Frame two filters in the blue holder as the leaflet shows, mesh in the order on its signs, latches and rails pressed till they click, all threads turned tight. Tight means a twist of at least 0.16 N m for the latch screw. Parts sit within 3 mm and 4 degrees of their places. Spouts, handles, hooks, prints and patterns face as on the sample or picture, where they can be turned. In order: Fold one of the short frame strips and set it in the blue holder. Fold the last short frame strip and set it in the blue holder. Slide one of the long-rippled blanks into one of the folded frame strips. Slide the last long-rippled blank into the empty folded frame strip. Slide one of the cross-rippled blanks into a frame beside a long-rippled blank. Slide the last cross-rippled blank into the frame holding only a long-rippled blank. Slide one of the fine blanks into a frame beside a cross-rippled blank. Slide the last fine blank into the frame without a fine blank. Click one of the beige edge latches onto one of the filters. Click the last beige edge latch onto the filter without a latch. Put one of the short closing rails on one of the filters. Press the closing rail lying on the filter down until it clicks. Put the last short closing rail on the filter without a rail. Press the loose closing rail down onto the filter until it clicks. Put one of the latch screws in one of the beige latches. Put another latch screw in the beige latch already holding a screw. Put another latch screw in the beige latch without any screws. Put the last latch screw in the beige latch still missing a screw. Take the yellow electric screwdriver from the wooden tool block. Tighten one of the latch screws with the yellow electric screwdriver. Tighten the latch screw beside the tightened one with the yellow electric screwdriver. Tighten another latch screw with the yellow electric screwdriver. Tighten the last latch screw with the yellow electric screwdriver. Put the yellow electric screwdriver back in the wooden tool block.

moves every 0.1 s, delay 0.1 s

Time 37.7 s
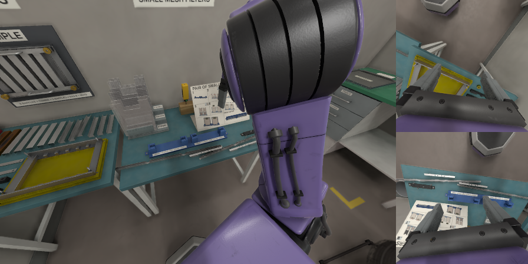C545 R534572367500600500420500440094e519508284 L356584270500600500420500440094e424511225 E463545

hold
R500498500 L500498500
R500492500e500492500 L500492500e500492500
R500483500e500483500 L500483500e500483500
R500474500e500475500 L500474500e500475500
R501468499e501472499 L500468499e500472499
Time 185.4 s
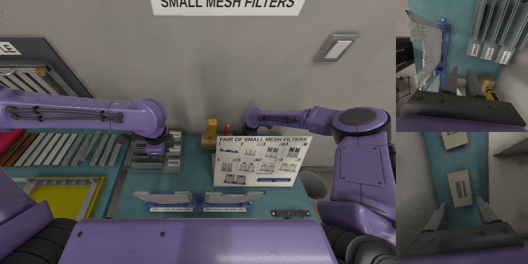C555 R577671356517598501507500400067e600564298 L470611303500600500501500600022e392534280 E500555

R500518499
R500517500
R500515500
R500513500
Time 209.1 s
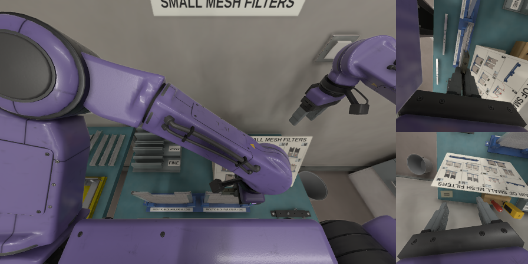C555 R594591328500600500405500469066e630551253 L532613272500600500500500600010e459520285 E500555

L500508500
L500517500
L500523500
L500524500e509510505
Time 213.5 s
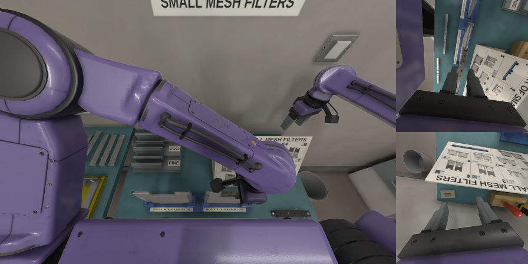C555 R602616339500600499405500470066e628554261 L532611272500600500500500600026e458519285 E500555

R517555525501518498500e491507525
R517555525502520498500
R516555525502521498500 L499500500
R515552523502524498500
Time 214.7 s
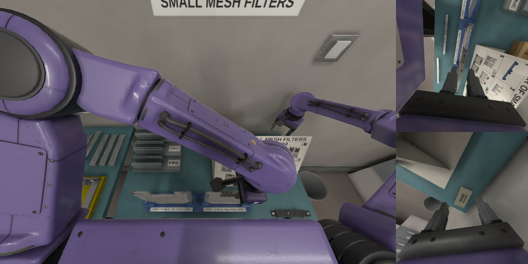C555 R611646353504600501447502585066e619554278 L532610272500600500500500600026e458519285 E500555

R508557512502528498500
R507561510502523498500e482529527
R504552506502515499500e487528519
R502537502e492521511
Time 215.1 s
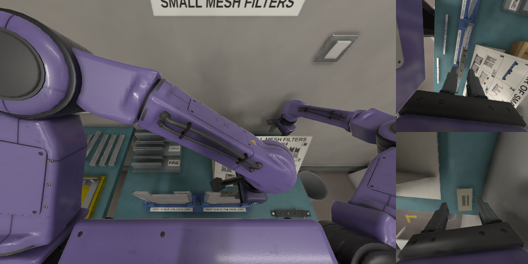C555 R613664356506600500478501598066e613563287 L532610272500600500500500600026e457519285 E500555

R500520500501502500500e496513506
hold
hold
hold
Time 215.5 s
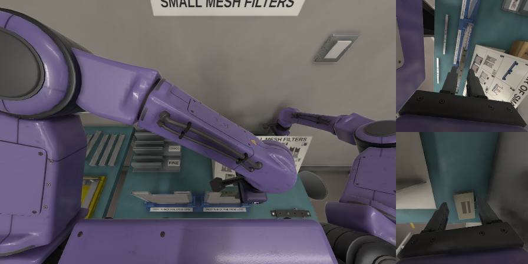C555 R614671356506600501482500598066e612565289 L532610272500600500500500600026e457519285 E500555

R498503502500502499500
R497505504500504499500
R497509504
R499512502500503500500
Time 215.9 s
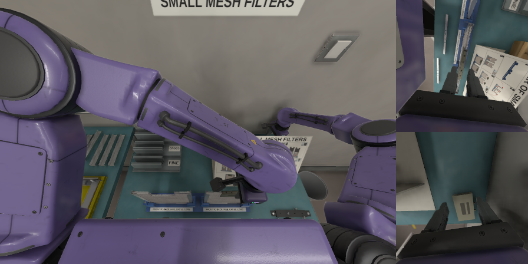C555 R613672357507600501485500599066e610566290 L532610272500600500500500600026e457519285 E500555

R500514500
R500514500
R500515500
R500513500
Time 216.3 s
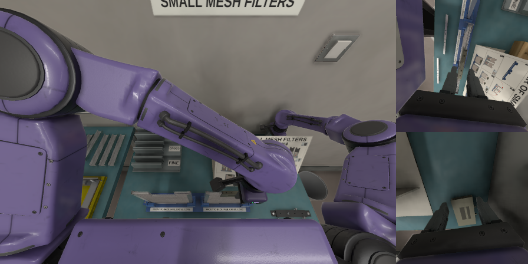C555 R613676358507600501487500599066e609569292 L532610272500600500500500600026e457519285 E500555

R500510500
hold
hold
hold
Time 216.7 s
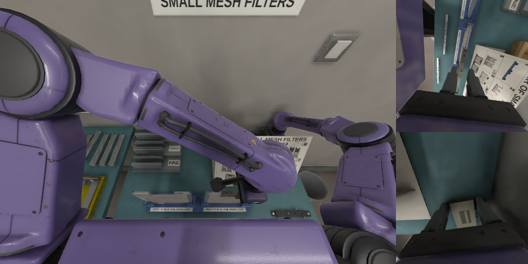C555 R613680358507600501487500599066e608571293 L532610272500600500500500600026e457519285 E500555

hold
R499500500500500500460
R500500500500500500460
R500500499500500500460
R500500499500500500490
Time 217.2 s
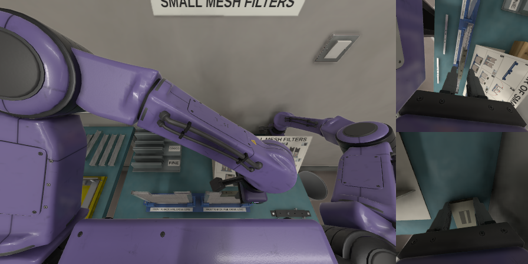C555 R613680358507600501487500599051e608571293 L532610272500600500500500600026e457519285 E500555

R500500499500500500490
R500500500500500500490
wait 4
R500485500 L500479500500500500503
R500469500e510481491 L500458500
R500449500e515469484 L500441500
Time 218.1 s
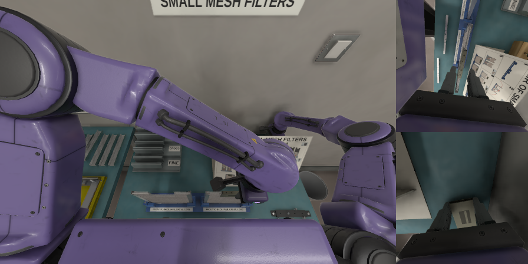C555 R613676357507600501487500599051e609568291 L532605272500600500500500600029e455517284 E500555

R499437499 L499437499
R499430500 L499436499e485486487
R499429500 L500437499e488487487
R500429500 L500437500e491488486
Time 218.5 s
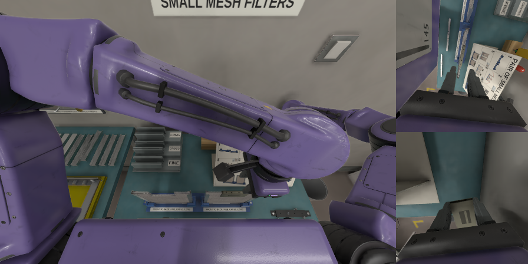C555 R613657358507600501487500599051e613560287 L532586272500600500500500600029e451513281 E500555

R500428499 L499437501e493488484
R497428498 L494439506e490489486
R491430496500499500500 L488444514500500498500e484492491
R478439492500495503500 L479457526500497493500e467498501
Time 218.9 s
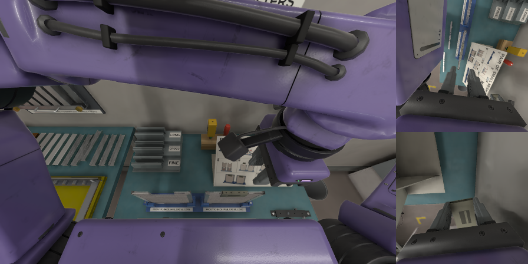C555 R612631357507600501486499599051e616547278 L531563274501600500500500600029e446509275 E500555

R466451488500490506500 L472471536499495487500
R454466484500485509500 L467485543499493482500
R448476482500481512500 L465493546498492480500
R445483480501479513500e510502485 L465497547498491480500
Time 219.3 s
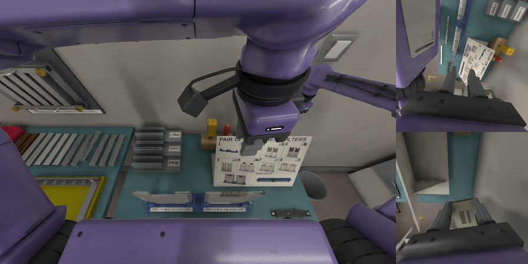C555 R601618353500600503475497597051e618542273 L523556285516599499495501600029e434510278 E500555

R444486479502479514500e511507487 L467498544497489481500
R444488479503479514500 L477499531493478487500
R444488479504479514500 L488500517488465493500e479502491
R444488479505479513500 L497500505484454498500e495489483
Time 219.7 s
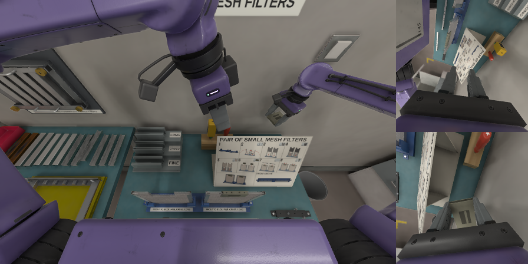C555 R583613347484599503453490588051e622543268 L513555298535594499478510597029e414518281 E500555

R444488478506479513500 L501500500482450500500e502484480
R445488479507479513500 L501499499481449501500
R444488479508479514500 L500500500480449500500
R443487480508480514500 L499500500480449500500e506484477
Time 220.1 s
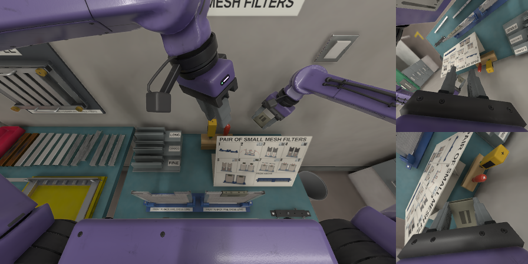C555 R564609340469595505436476573051e623545266 L512555299536593500430527566029e412514275 E500555

R443487480509480514500 L497500503481452499500
R444487479510481513500 L487499517485464493500
R444487479511481513500e500505504 L475498534489477485500
R443487480511482513500e499505506 L464498547493486480500
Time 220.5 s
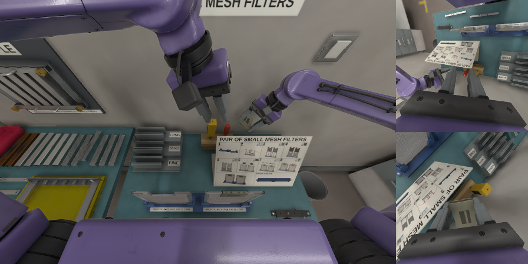C555 R545605333454589506427458554051e623546266 L510555301540592500410539517029e413510268 E500555

R442487481512482513500e498504508 L459500552494491478500
R442487480512482513500e496502510 L459509551495493479500
R444486479513483513500e494501512 L464521546496494482500
R446486479514483513500 L475539533498496488500
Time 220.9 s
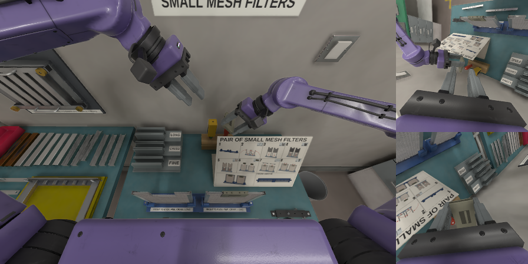C555 R527600326441580507425442531051e624547268 L498556318561579499421561503029e398521271 E500555

R446486479515484513500 L484555520
R444486479514486512500 L493566509e487525510
R445486479512489510500 L498567503e491522511
R460490484508492507500 L503552500
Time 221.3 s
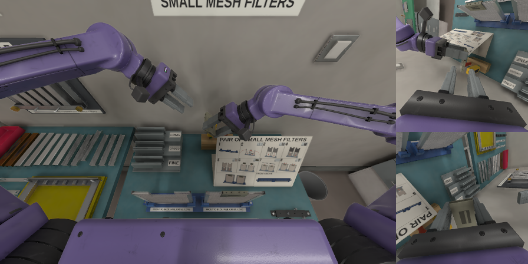C555 R508596319429570508430429508051e620546273 L492574325567574499426567500029e389532274 E500555

L506533499
R493498497 L506516499
hold
hold
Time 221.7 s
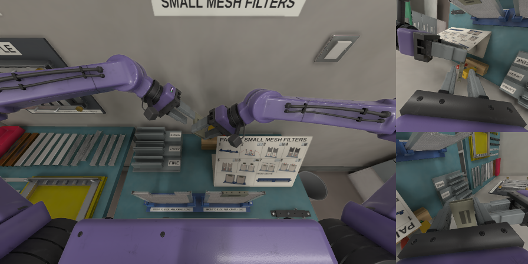C555 R501594316426567507433426500051e616544277 L494585325567574500426567500029e389535277 E500555

hold
hold
hold
L506504503
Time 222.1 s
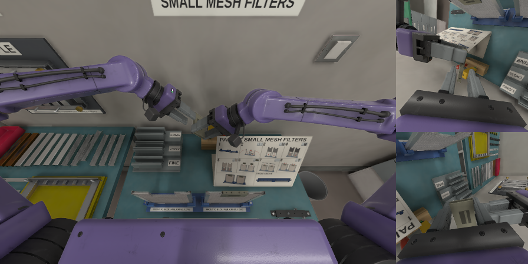C555 R500594316426567507433426500051e616544277 L494586325567574500426567500029e389535277 E500555

L511509505
L513513505
L513514503500499500500
L512514501
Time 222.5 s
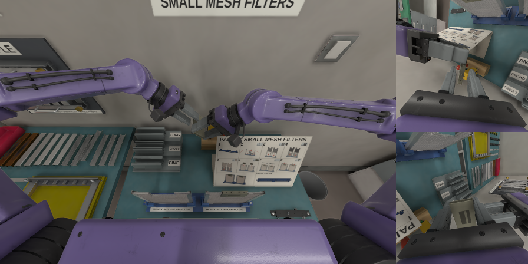C555 R500594316426567507433426500051e616544277 L497589326567574499426567500029e391535279 E500555

L512513499
L508509499
hold
hold
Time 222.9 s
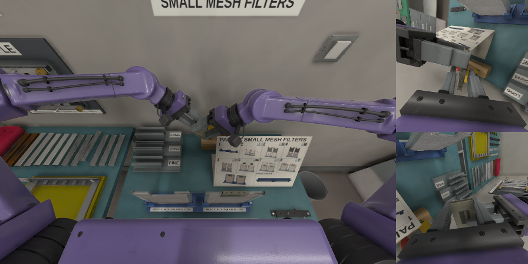C555 R500594317426567507433426500051e616544277 L501592326567574500426567500029e394535282 E500555

L500500500
hold
hold
L500500500500500500471
hold
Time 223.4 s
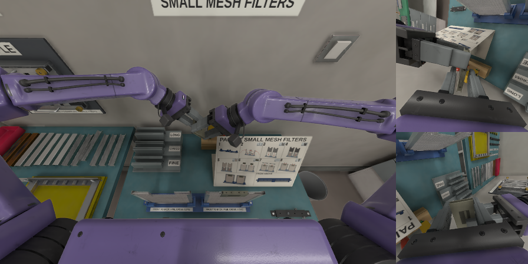C555 R500594317426567507433426500051e616544277 L501593326567574500426567500012e394535283 E500555

hold
hold
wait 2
R500500500500500500515
hold
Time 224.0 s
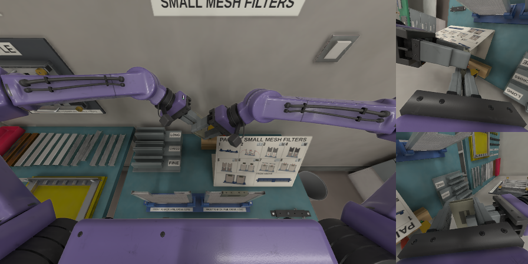C555 R500594317426567507433426500051e616544277 L501593326567574500426567500010e394535283 E500555

hold
hold
R509492499
R524478497
R530472497
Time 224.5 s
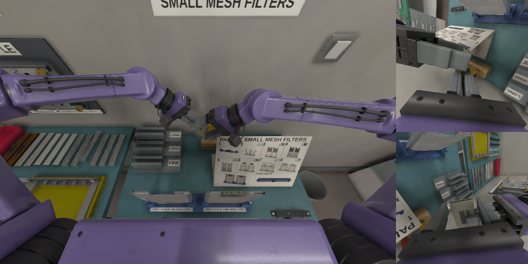C555 R501594316426567507433426500066e617544277 L501593326567574500426567500010e394535282 E500555

R523479497 L501499499
R511490498
R502497500500500500500
hold
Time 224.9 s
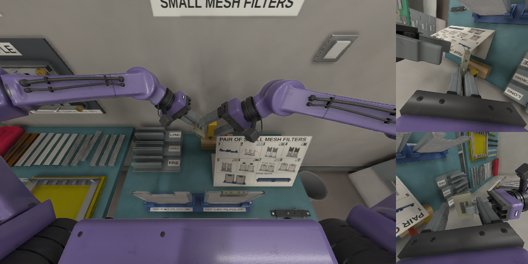C555 R509586316426567508433426500066e621546270 L501593327567574500426567500010e394535283 E500555

R499500500
R502500499500500499500 L500500500500501501500
R508502499500500492500 L495501499502508504500
R514504500499500485500e493487502 L490503499504515506500
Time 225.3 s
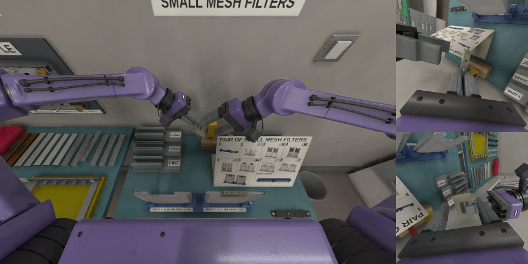C555 R509586316426567508433426500066e622546269 L501593326567574500426567500010e394535282 E500555

R519505500498500479500e489481503 L485505500505520508500
R521505500498500476500e487478504 L483505499505522508500
R522505500498500476500 L483505499505523508500
R523504500498500476500 L484505499505524507500
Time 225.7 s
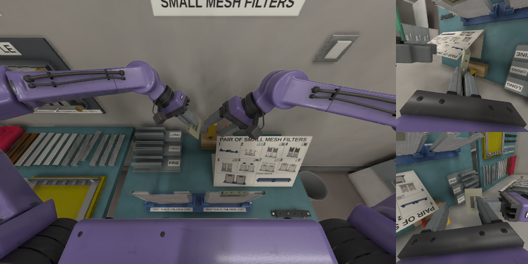C555 R514588315441580506420441501066e619541270 L497594326560579491422561518010e395536284 E500555

R523504499498500476500 L484505499504524507500e506507509
R523503500498499476500 L483505499503524507500
R523504499498499475500 L483504499503524506500
R523503500497500476500 L483504499502525505500
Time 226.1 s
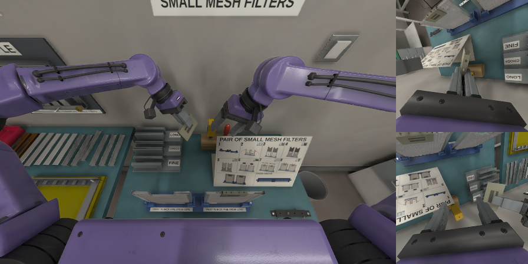C555 R523589315468595504405468502066e612530271 L490595326548585479427552545010e397538288 E500555

R523502499497500476500 L483504499502525504500
R522501499498500477500 L483504499501525504500
R516501499499500483500 L483504499500525504500
L483504499500525503500
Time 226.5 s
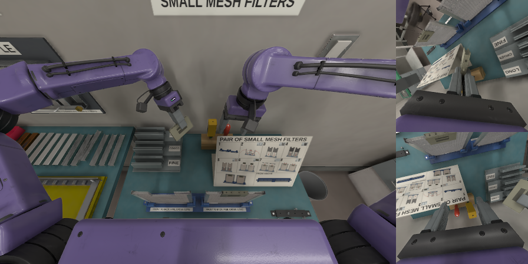C555 R530590315495600501400495502066e604522272 L484597326536588468441548565010e401539291 E500555

L483505500499524503500e509507510
R501500500 L484505500498525502500
L484505500497525502500
L483505500497525501500
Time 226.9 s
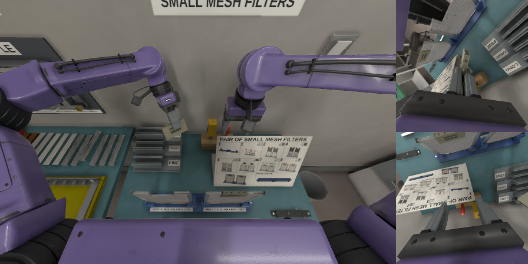C555 R532590315500600501400500503066e603521272 L479598326524588460458547578010e403541293 E500555

L484505499497524500500
L484506499496524500500
L486508499495525500500
L488510499494523500500
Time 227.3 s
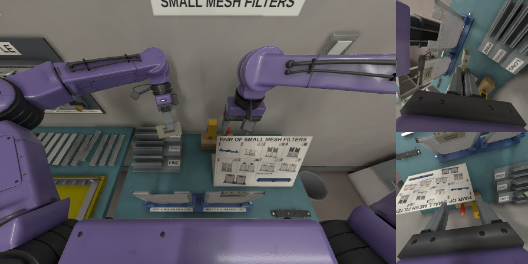C555 R532590315500600501400500503066e603521272 L473600325509586450485550585010e407543297 E500555

L492513499495517500500e508511509
Re502503503 L496514500
L498511500
hold
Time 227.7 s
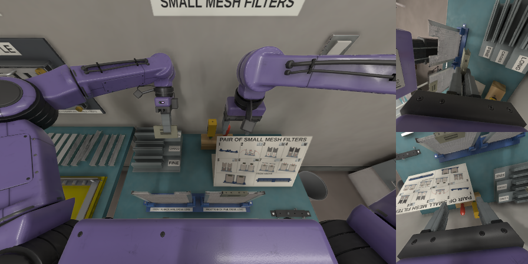C555 R532590315500600501400500503066e603522272 L471605325500584445500555584010e410546299 E500555

hold
hold
hold
B496500500
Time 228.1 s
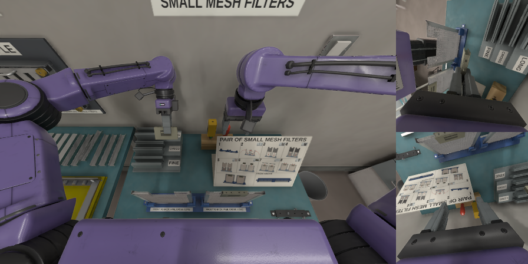C555 R532590315500600501400500503066e603522273 L471606325500584445500555584010e410547299 E500555

B486500500
B472500500
B458500500
B447500500
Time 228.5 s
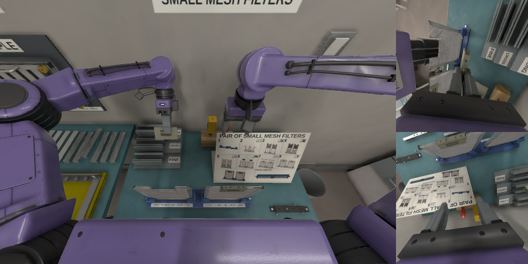C555 R532591315500600500400500503066e603522271 L471606325500583445500555583010e410547298 E500555

B441500500
B439500500
B442500500
B450500500
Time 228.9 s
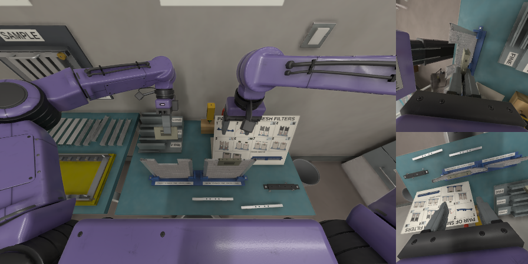C555 R532590315500600501400500503066e603522276 L471606325500584445500555584010e410547303 E500555

B461500500
B474500500
B488500500
hold
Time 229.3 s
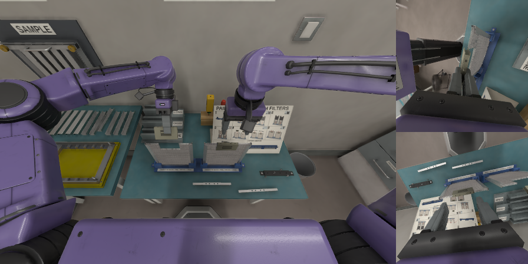C555 R532590315500600501400500503066e603523274 L471605326500584446500554584010e409547301 E500555

hold
hold
hold
hold
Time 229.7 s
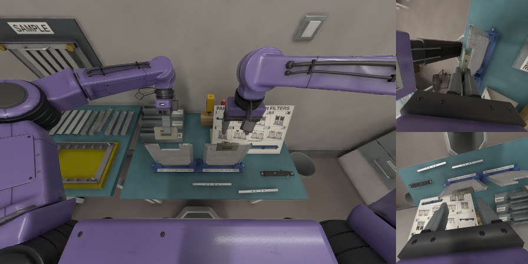C555 R532590315500600500400500503066e603522272 L471606325500584445500555584010e410547299 E500555

hold
hold
hold
hold
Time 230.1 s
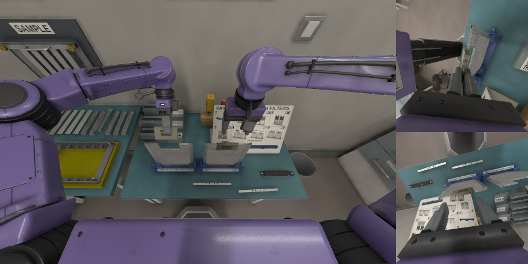C555 R532590315500600501400500503066e603522272 L471606325500584445500555584010e410547299 E500555

hold
hold
hold
hold
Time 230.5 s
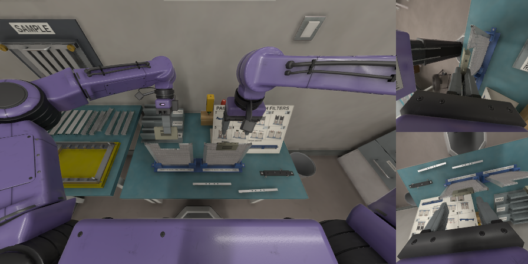C555 R532590315500600501400500503066e603522273 L471606325500584445500555584010e410547300 E500555

L502508500
L504516499
L504519498
L502516499
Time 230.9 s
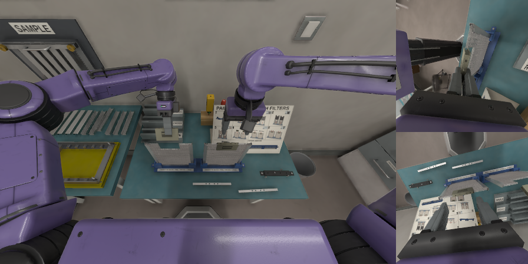C555 R532590315500600501400500503066e603522273 L471610325499584445500555584010e410549300 E500555

L501510497
L500504495
L500501493
L500500493502500500500
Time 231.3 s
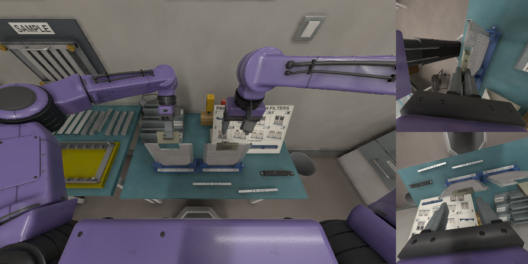C555 R532590315500600501400500503066e603522272 L472612324500584445500555584010e410550300 E500555

L500500493508500500500
L500500494516500500500e481497489
L500500494521500500500
L499499493524500500500
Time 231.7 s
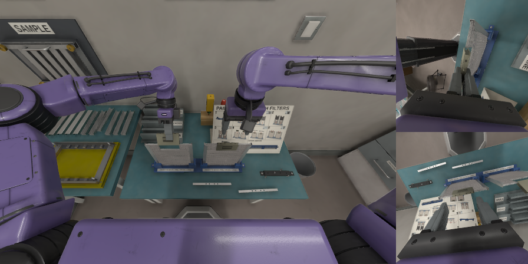C555 R532590315500600500400500503066e603522272 L472612322499589455500545589010e406549298 E500555

L499499493524500500500
L500499494525500500500
L500499495524500500500e480496484
L500499495523500500500
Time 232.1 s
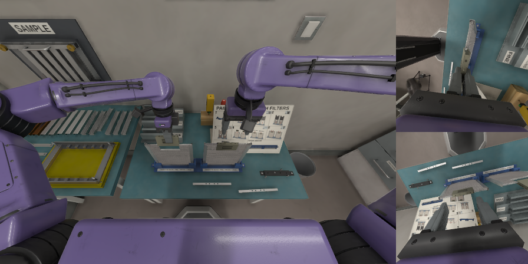C555 R532590315500600500400500503066e603522272 L472612320499598482500518598010e399546293 E500555

L500502497516500500500
L500505500509500500500
L500506502
hold
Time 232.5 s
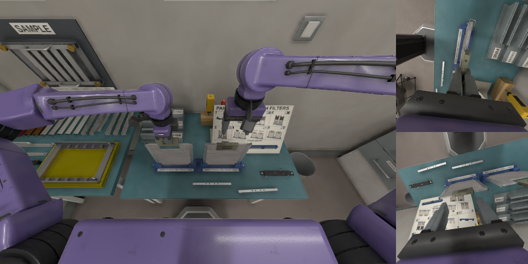C555 R532590315500600501400500503066e603522273 L472613319500600500500500600010e394546290 E500555

hold
hold
hold
L500508500
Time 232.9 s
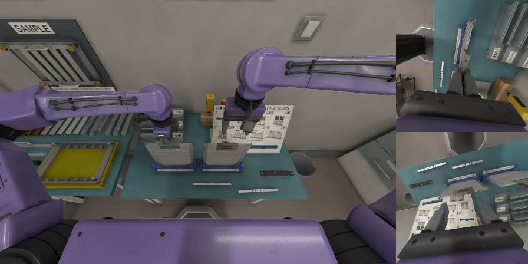C555 R532590315500600501400500503066e603522272 L471614319499600500500500600010e394546290 E500555

L500516500
L500523500
L500524500
L499522500e499513504
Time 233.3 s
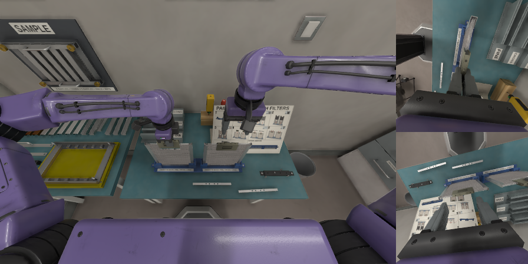C555 R532590315500600501400500503066e603522272 L471620319499600500500500600010e395549291 E500555

L500518499
L499515499
L500513500
hold
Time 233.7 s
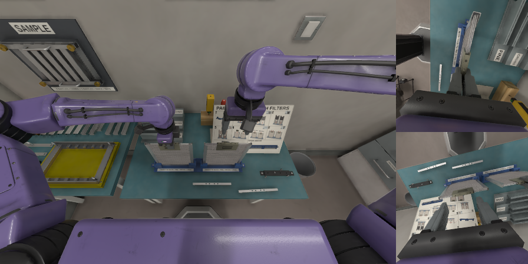C555 R532590315500600501400500503066e603522273 L471624320499600500500500600010e395551292 E500555

hold
hold
hold
L500509500
